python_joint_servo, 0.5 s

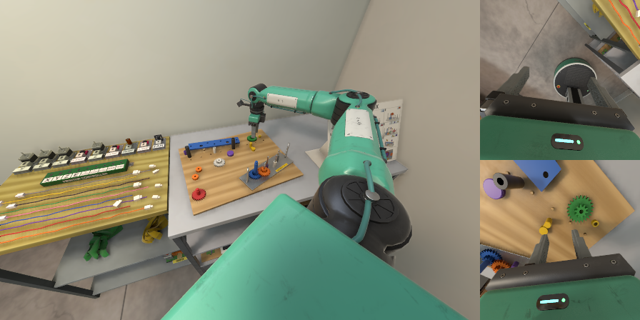R joints 90 77 -97 81 -88 83 -21, 553 -626 94, -1 1 -100, 43 -90 -1, 43. L joints 109 57 -95 109 103 -97 52, 535 299 267, 0 0 -100, 0 -100 0, 110. Torso joints 639. Base. Head -46 44. Camera 112 -60 584, 50 -51 -70, -72 -70 0
right.servo_j([1.579, 1.335, -1.699, 1.412, -1.541, 1.455, -0.372])
right.gripper.move(0.043)
left.servo_j([1.904, 1.002, -1.653, 1.902, 1.806, -1.701, 0.908])
left.gripper.move(0.110)
torso.move(0.639)
base.move(0.000, 0.000, 0.000)
head.move(-0.797, 0.767)

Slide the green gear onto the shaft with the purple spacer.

right.servo_j([1.517, 1.210, -1.694, 1.152, -1.512, 1.401, -0.541])
left.servo_j([1.905, 1.004, -1.652, 1.905, 1.806, -1.701, 0.909])
